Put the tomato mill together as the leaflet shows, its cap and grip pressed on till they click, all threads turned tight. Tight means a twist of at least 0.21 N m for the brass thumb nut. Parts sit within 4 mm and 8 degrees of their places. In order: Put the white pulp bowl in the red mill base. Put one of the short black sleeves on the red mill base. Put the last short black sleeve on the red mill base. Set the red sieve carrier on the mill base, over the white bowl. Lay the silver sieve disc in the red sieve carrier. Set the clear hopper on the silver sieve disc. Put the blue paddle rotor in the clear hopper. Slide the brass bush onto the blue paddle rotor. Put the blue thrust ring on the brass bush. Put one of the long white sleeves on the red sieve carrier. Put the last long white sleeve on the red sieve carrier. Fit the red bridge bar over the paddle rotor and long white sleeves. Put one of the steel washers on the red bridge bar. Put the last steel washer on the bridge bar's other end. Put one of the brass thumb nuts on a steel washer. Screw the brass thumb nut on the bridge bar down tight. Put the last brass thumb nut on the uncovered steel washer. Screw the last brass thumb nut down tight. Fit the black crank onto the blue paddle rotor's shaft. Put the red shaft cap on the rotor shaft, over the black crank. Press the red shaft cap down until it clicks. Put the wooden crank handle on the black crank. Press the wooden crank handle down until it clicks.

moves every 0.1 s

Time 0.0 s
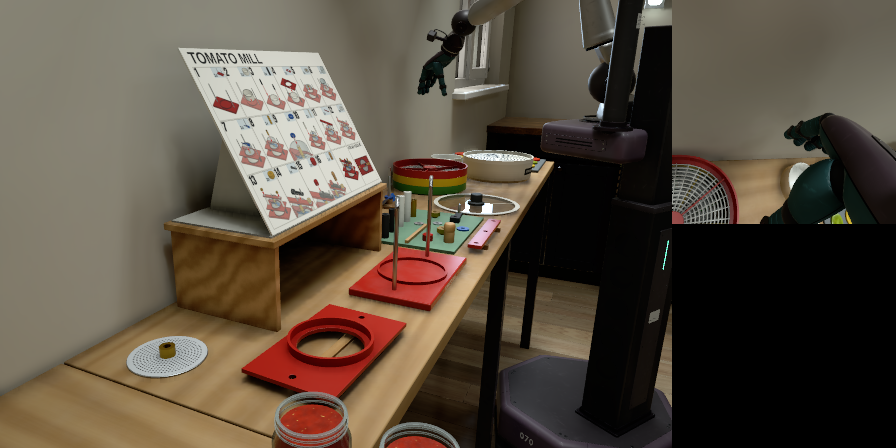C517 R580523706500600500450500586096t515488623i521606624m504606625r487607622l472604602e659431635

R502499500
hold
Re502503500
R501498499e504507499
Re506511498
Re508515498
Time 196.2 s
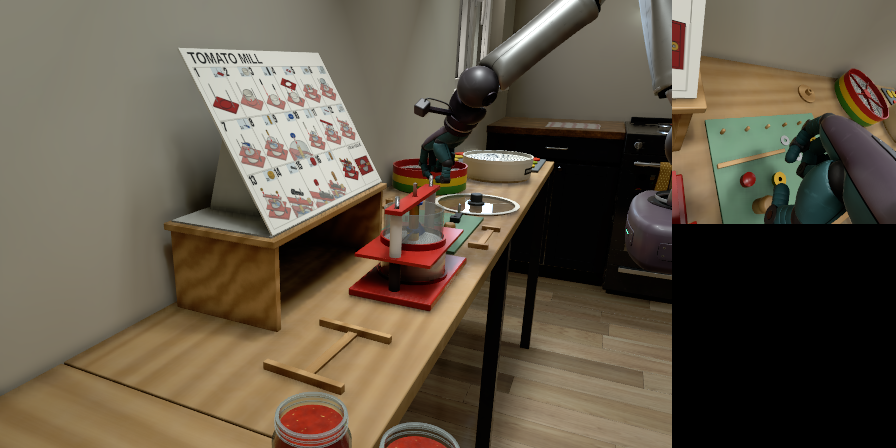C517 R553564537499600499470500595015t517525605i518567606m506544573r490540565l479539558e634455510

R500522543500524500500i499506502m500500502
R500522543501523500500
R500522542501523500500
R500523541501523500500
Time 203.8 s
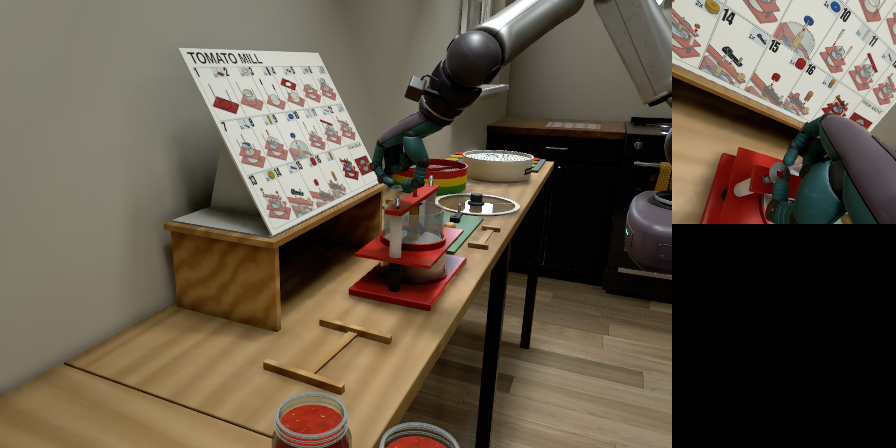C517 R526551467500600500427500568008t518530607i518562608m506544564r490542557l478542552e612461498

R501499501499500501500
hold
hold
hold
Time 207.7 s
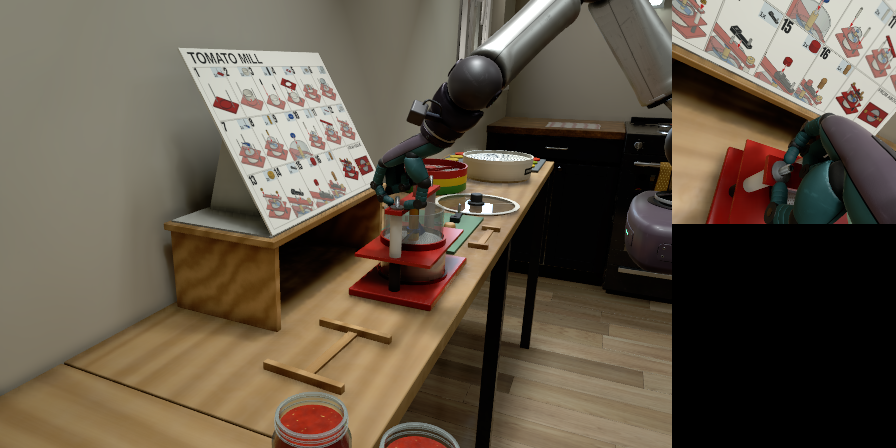C517 R526559466499600499427500568012t518528607i518565608m506544565r490542557l478541552e609463497

R497499504m500499505
R496499505m500500503r500500502l500500502e496504505
Rm500500503r500500502
R501499501m500500503r500501504l501498503
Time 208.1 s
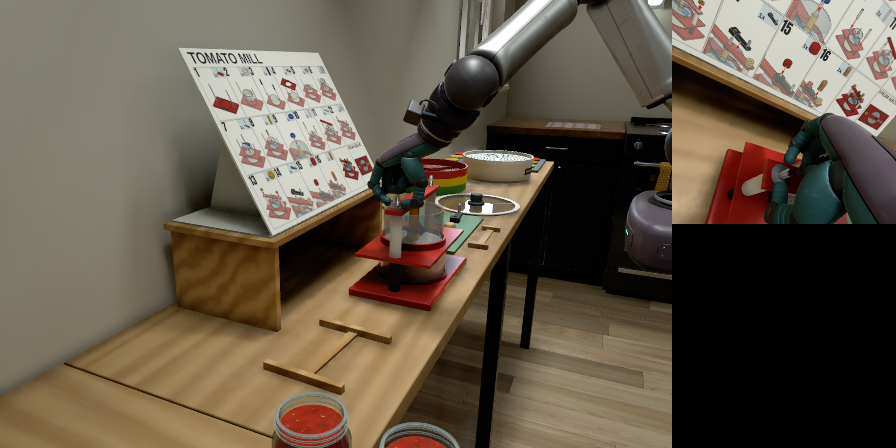C517 R525559467499600499427500568011t518528606i518565608m506544571r490540561l478541555e609464498

R503499499t500501500l501498503
Rr500501503
hold
Rm500500501l500500501
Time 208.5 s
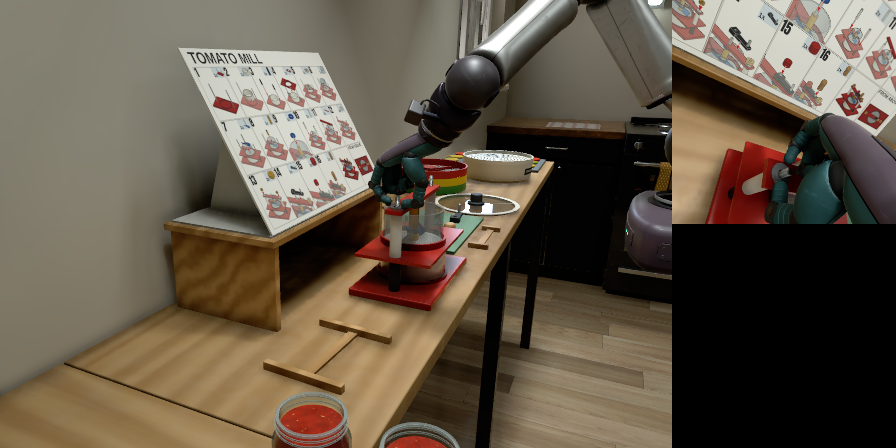C517 R526559467499600499427500568011t518529606i518565608m506543573r490540565l479539558e609464498

Rr500500501l500500501
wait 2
R504484505t499493501i499506500
R507470512
R516467528501501500500t499495500i499505500
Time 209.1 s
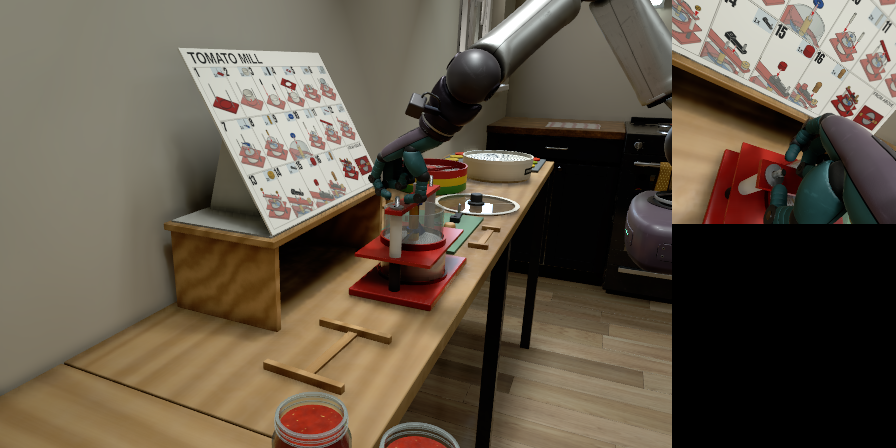C517 R526555468499600499427500568017t517524607i517569608m506543574r490540566l479539559e612462499

R525476543501503500500e542480509
R531488555500504500500
R532496560500504500500
R533500561500504500500
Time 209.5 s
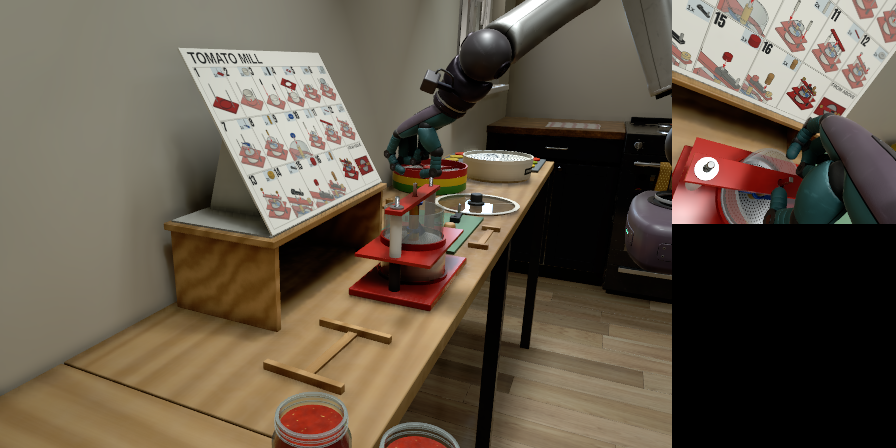C517 R535549485499600500430500571020t517523607i517571608m506543574r490540566l479539559e627455501

R533503560500504499500e539487500
R532506560500504499500e535490499
R531509561500503500500e529493499
R529514561500504500500e522496502
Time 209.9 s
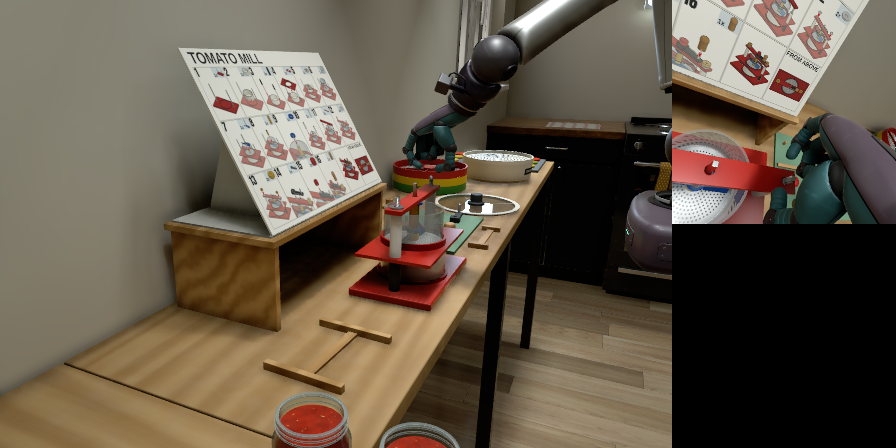C517 R546551505500600500433500574020t517523607i517571608m506543574r490540566l479539559e639451501

R526518561500504500500e513499507
R522524560501504500500e504504515
R519527560501504500500
R516530559501504500500
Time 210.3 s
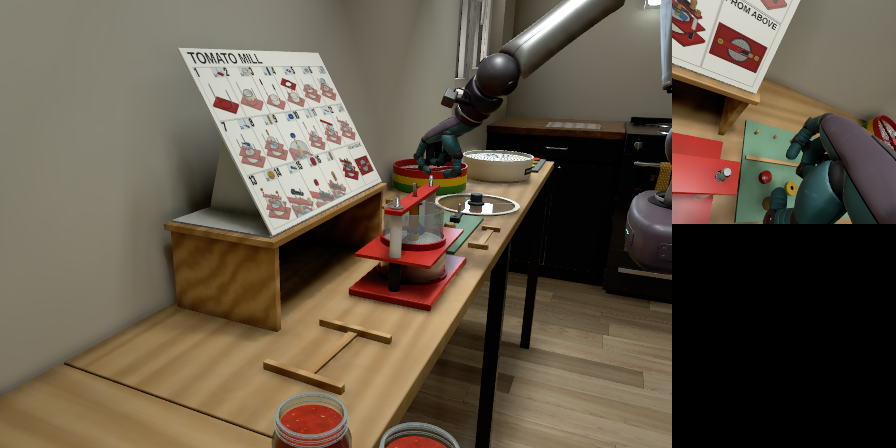C517 R553559526500600500436500577020t517523607i517571608m506543574r490540566l479539559e642452505

R515530559500504500500
R515531559500504500500
R515532559500504500500e492517533
R515532558501504500500e492519535
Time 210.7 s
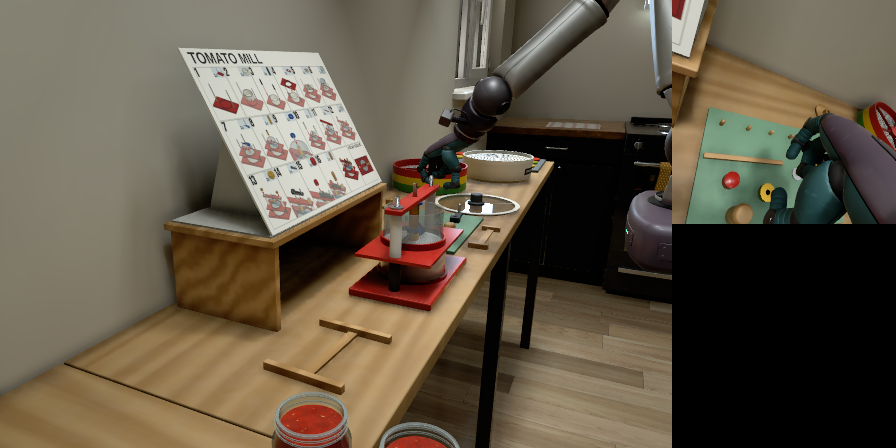C517 R558570546500600500440500580020t517523607i517571608m506543574r490540566l479539559e640456515

R514533557501504500500e493522536
R514534555501504500500
R513536552501504500500
R511535542
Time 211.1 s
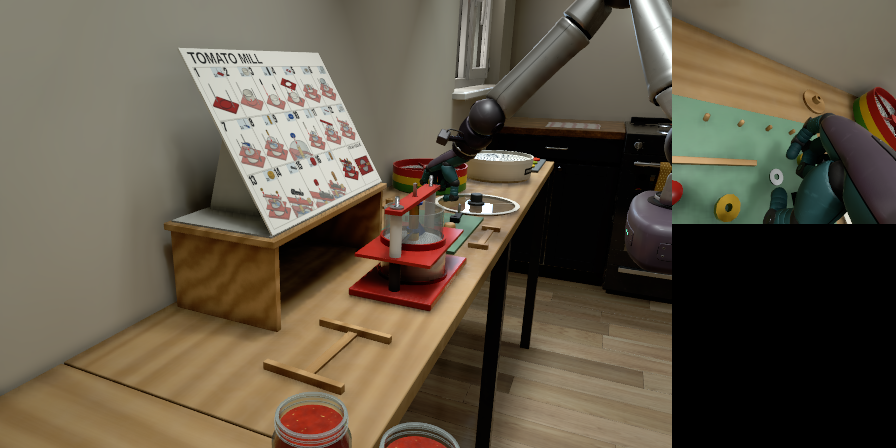C517 R563582565501600500443500582020t517523607i517571608m506543574r490540566l479539559e637464527

R508531531500502501500
R505520517
R503510507
hold
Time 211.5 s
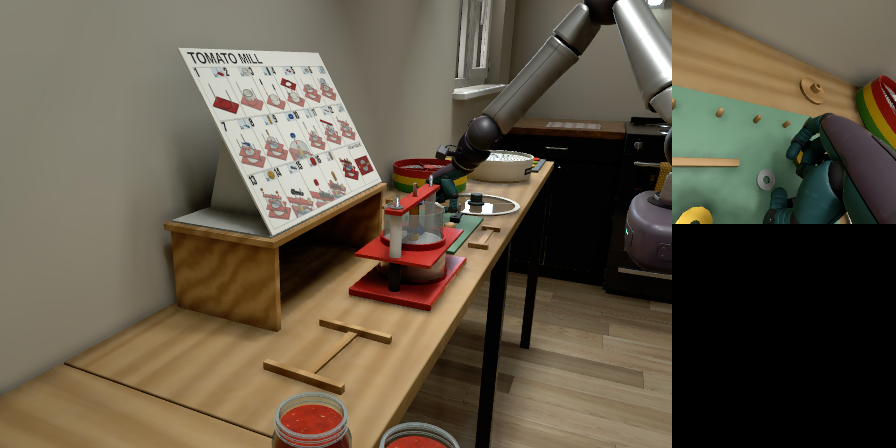C517 R565590574500600500445500583020t517523607i517571608m506543574r490540566l479539559e636470534

hold
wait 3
R500499499
R500499498
hold
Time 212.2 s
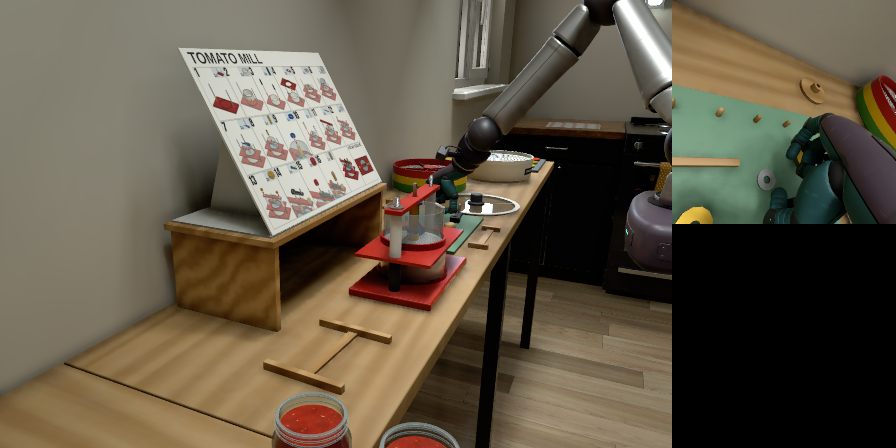C517 R565590574500600500445500583020t517523607i517571608m506543574r490540566l479539559e635470534

R500499499
hold
hold
hold
R502509498
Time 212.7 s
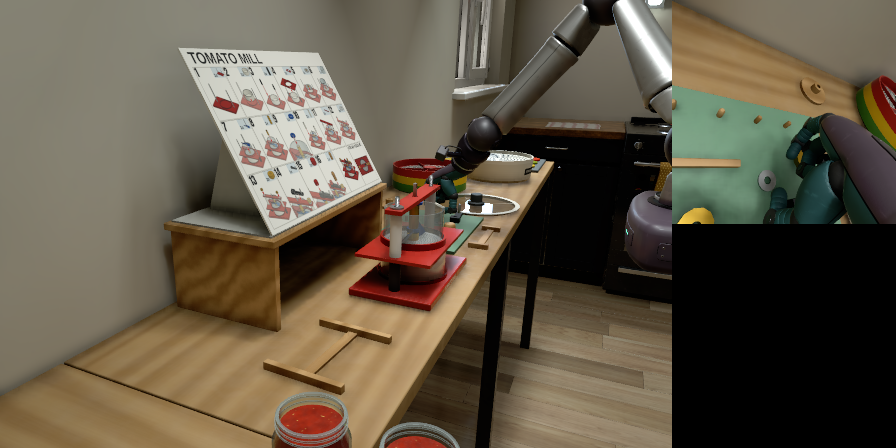C517 R564590573500600500445500583020t517523607i517571608m506543574r490540566l479539559e635470534

R502518498500501500500
R502523498
R501520499
R501513499
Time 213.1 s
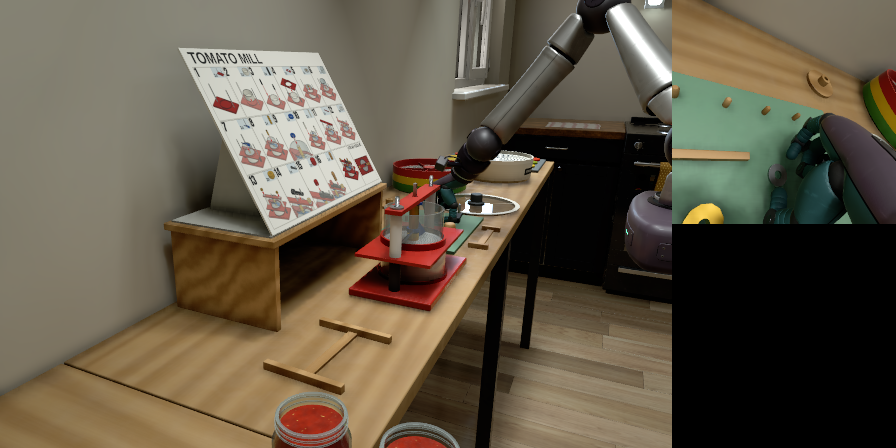C517 R565597573500600500446500584020t517523607i517571608m506543574r490540566l479539559e634474538

hold
hold
hold
Rt501505500i501495500
